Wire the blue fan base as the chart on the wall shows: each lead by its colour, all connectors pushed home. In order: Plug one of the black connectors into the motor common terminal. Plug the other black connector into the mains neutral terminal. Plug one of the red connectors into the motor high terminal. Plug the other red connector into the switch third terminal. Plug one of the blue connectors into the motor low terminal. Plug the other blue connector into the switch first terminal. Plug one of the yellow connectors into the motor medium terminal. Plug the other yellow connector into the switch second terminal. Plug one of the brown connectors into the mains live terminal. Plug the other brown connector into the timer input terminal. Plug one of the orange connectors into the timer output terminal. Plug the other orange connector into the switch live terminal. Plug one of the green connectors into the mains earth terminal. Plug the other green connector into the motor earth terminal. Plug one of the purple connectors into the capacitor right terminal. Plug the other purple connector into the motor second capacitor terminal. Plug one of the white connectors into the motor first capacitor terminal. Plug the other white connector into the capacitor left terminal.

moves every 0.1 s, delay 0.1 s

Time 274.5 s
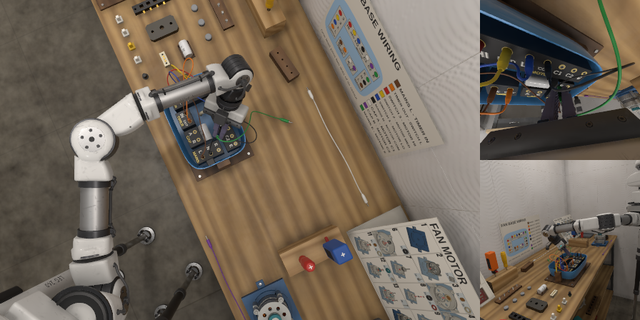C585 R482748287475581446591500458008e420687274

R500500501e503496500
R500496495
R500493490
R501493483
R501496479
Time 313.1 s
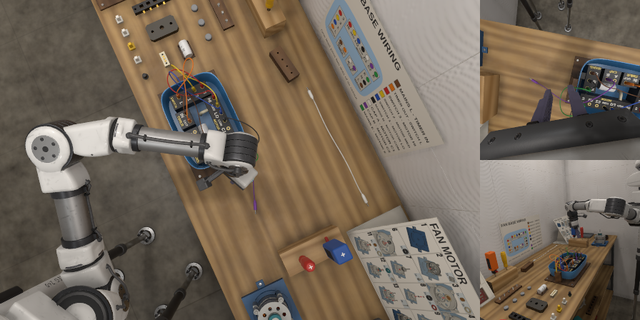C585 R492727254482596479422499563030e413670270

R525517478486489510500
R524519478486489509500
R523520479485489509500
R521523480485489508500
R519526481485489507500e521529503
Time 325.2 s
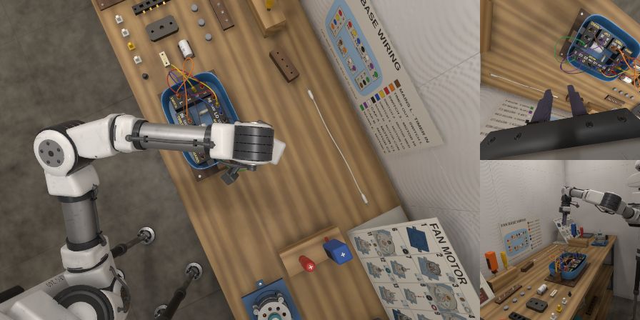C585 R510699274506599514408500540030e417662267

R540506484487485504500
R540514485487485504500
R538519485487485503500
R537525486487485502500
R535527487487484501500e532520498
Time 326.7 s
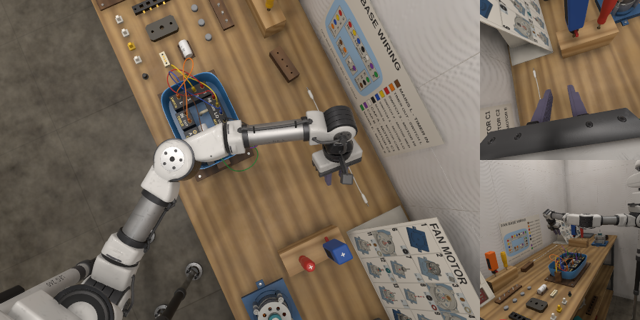C585 R564732253520585451408500462030e464691263

R532529488489485494500e504526498
R533529488489485493500
R533529487489484492500
R533528488490485492500
R531530487492487493500
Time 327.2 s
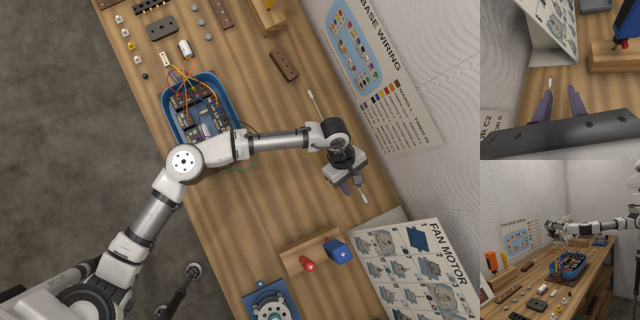C585 R580747247543571444421500439030e467705262

R530530487494491495500
R527531488497495497500e519519482
R523529490e522512480
R515524492e516509484
R507519494e508507492
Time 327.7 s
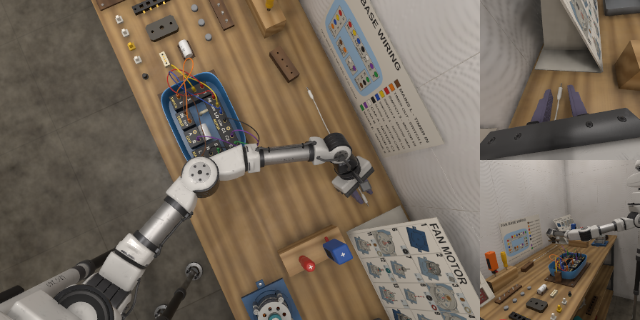C585 R595762241553564444428500431030e476718253

R502509498e502502498
Re500500500
hold
R500500500
hold
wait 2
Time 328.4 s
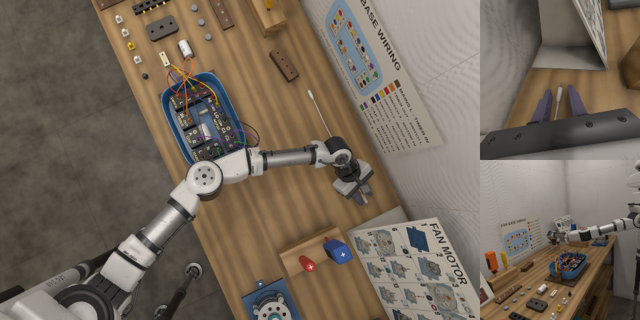C585 R595765240553564444428500431030e477718252

R503504500
R505507500
R505509499
R504508499501500500500
R502508499
R502507498
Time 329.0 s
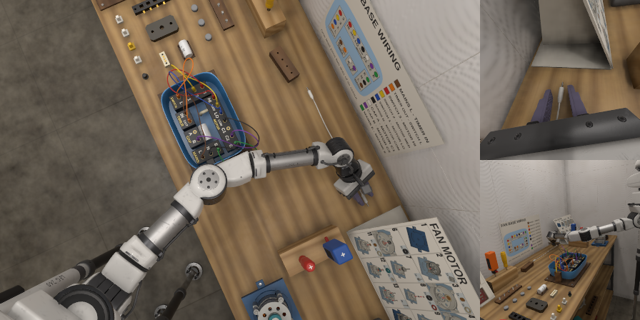C585 R597768240553564445428500431030e480720250

R501505499
R501503499500500500470
hold
hold
hold
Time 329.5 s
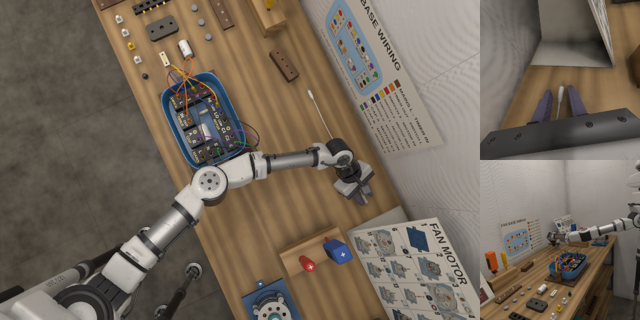C585 R597769240553564445428500431030e480720249

hold
hold
hold
hold
hold
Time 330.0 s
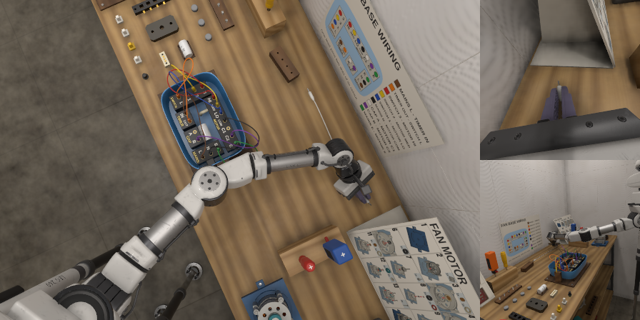C585 R598769240554564445428500431007e480720249

hold
R500494500
R498485500501501500500
R487475502503504502500
R473473503505508505500
R463476505508512507500
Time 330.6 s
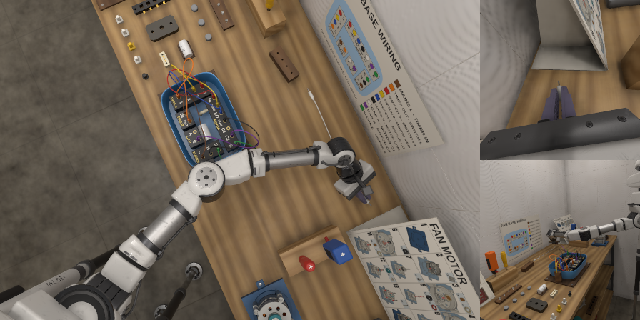C585 R594763240551566445426501433007e478718252

R458482505510515508500e482475517
R455485505511516508500e480473517
R454485505511516507500
R453486505512516507500
R454486505512516507500
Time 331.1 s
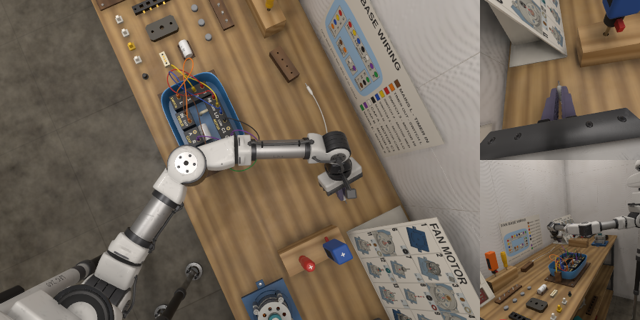C585 R570753243526582450410501456007e466704263

R454486505513516506500e477475513
R454486505513516505500e476473511
R453487506513516504500e474473511
R453487505513516504500
R454484506514515503500
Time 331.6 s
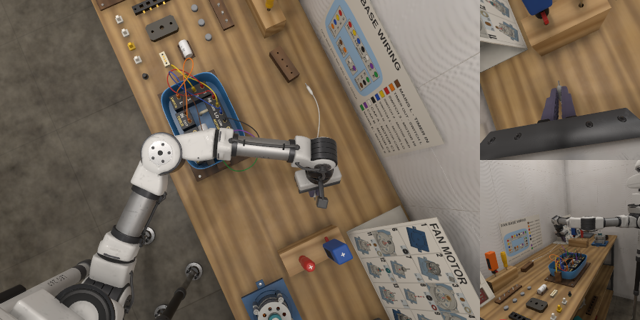C585 R547747246507594466402501481007e453691268

R454487506514515502500
R455485509514515501500e467475506
R457484512514516500500e466473504
R459482516514516500500e465474502
R461481520514515499500e463478501
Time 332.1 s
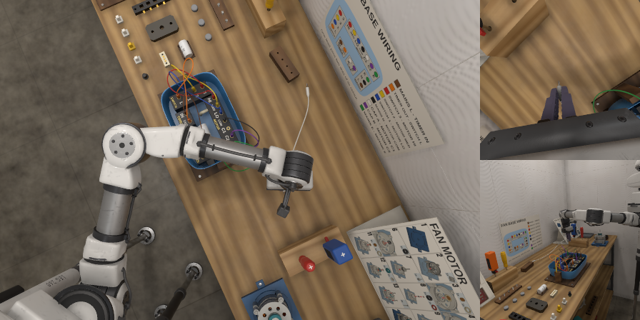C585 R525739250500599489400501508007e436679271

R465480526513515499500e463479499
R468479530513515498500
R471478533513515497500
R474478534514515496500
R475478536514515495500e460488494
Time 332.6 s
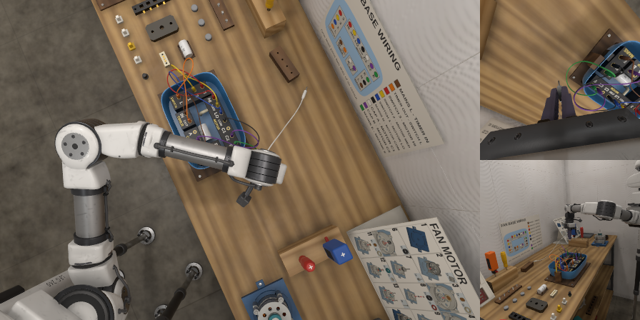C585 R510730263504600509405501531007e421672271

R475478536513515494500e457491492
R475478536512514494500e454495491
R474479536512514493500
R474483537512515493500
R474491536512515492500
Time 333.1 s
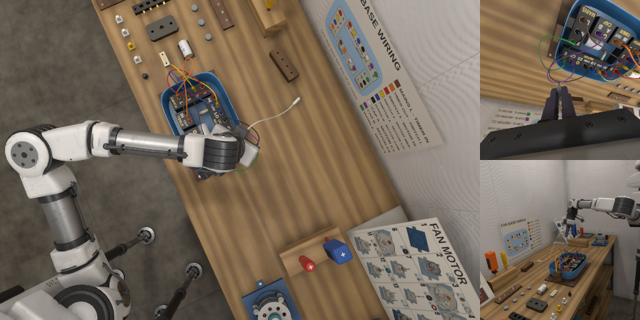C585 R496719283521593529418500557007e394670266

R478509532512515491500e454526489
R483528525511514491500e457535490
R489541515510514491500e462541490
R495546506509514490500e468547490
R499545501508513491500e475543490
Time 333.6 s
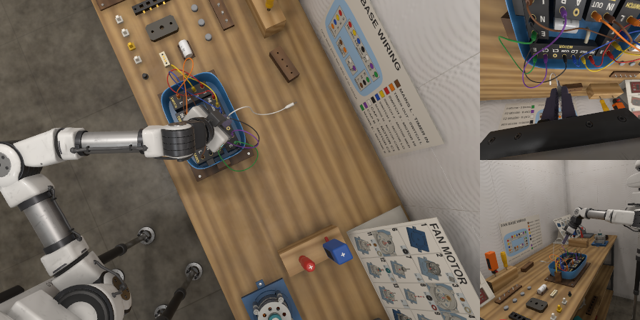C585 R489730293541584536433500575007e378683262

R500540499506510493500
R500530499
R500520499
R500510500500500500500
hold
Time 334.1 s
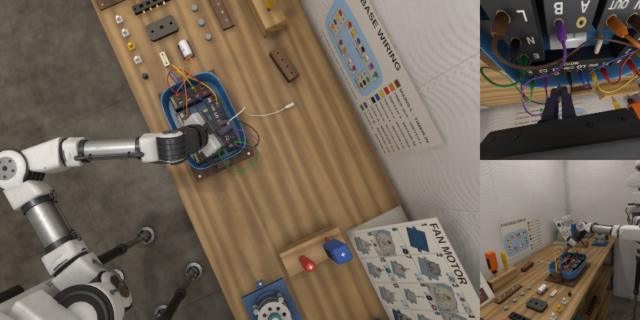C585 R489745293552577536443500582007e370699258

hold
hold
hold
hold
hold
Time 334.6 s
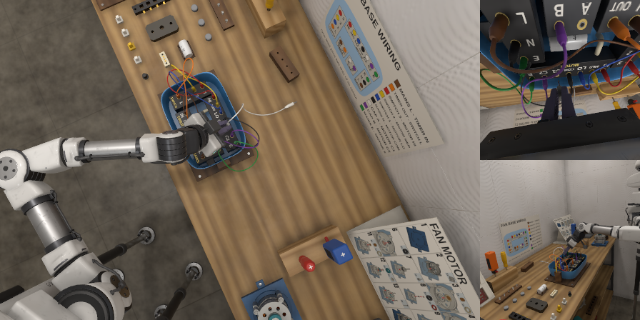C585 R489746293552577536443500582007e370700258

hold
hold
hold
hold
hold
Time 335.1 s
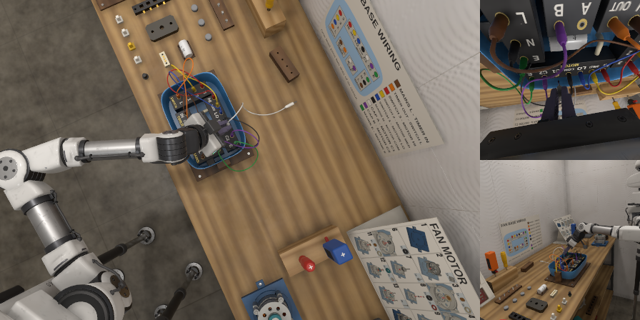C585 R489746293552577536443500582007e370700258

hold
hold
hold
hold
hold
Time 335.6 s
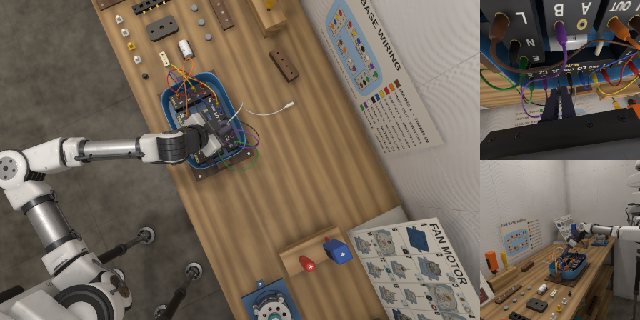C585 R489746293552577536443500582007e370700258

hold
hold
hold
hold
hold
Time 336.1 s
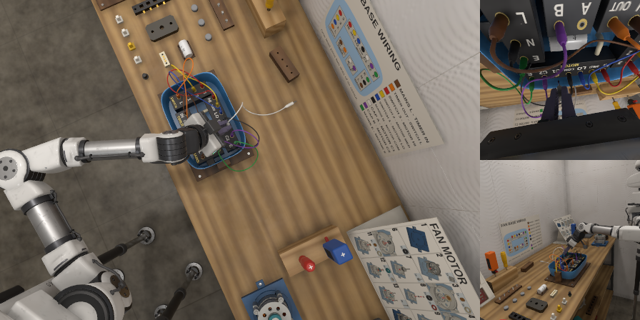C585 R489746293552577536443500582007e370700258

hold
hold
hold
hold
hold
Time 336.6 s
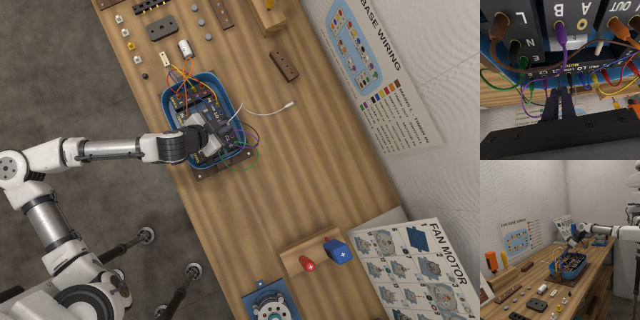C585 R489746293552577536443500582007e370700258

hold
hold
R500503499
R500506498
R500508498
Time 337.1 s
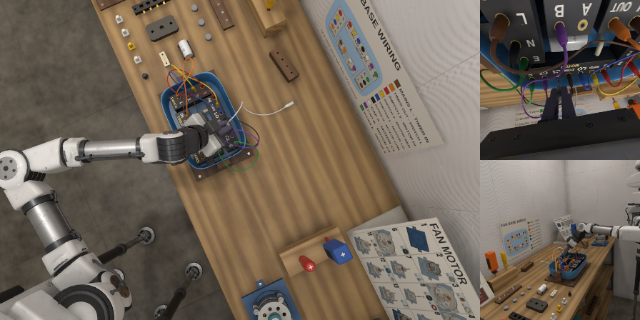C585 R489747293552577536443500582007e370700258

R500508499
R500508500
R500508500
hold
hold
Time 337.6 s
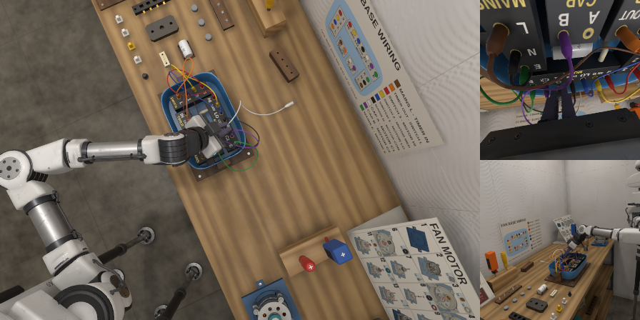C585 R489750292552577536443500582007e370703258

hold
R500508501
R500514501e500506500
R500517501500500500500e502507500
R500519501e501508500
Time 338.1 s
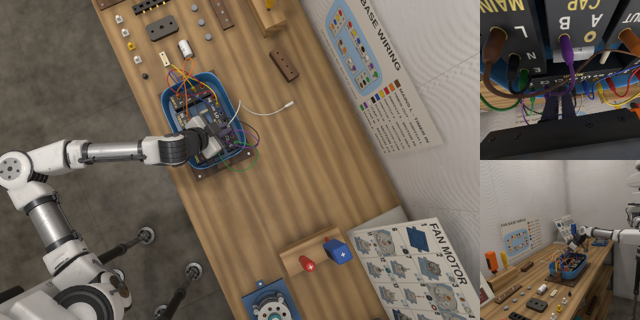C585 R489751292553576537443500582007e369704258

R500517501e502505501
R500513501
R500506501
R500500501
R500499501
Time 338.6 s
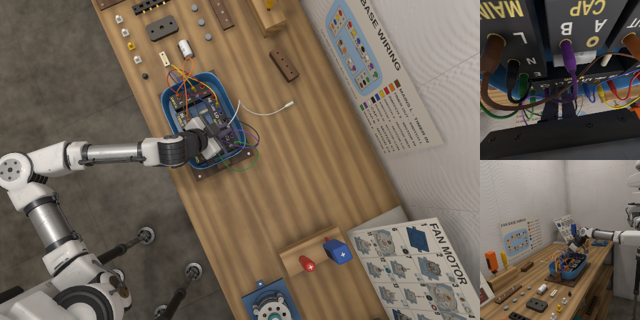C585 R489752292553576537443500582008e369705257

R500498501
hold
hold
hold
R500499501500500500510
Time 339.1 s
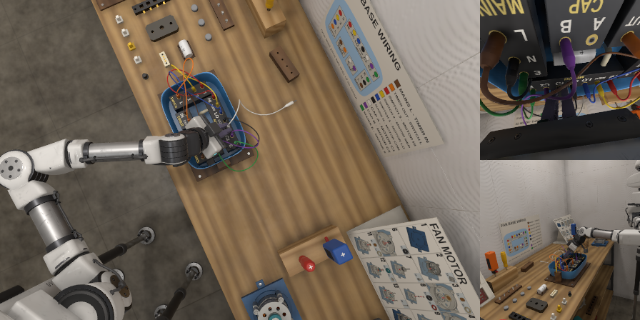C585 R489752292552577536443500582008e370704258

R500500501500500500508
hold
hold
hold
hold
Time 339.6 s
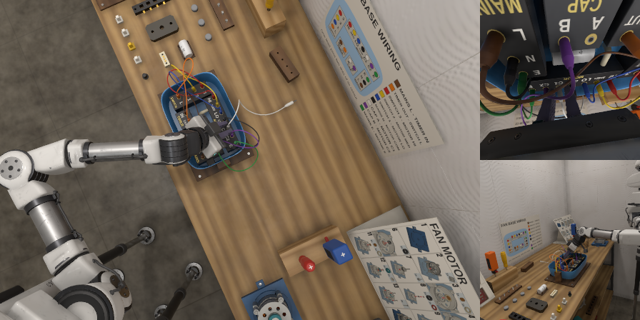C585 R489752293552577536443500582016e370704258

hold
hold
hold
hold
hold
